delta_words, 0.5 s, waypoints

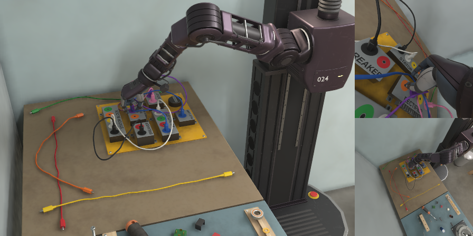R -157 774 1235, -6 98 17, -96 -1 -28, 10, tips 12 23 105, 13 55 105, 5 37 62, -8 34 56, -18 33 50. Base. Camera 829, -1 55 84, 100 1 0

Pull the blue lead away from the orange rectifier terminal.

R right 0 close 10t500511500i501490500m500500500r500500499l500500500 B500500500
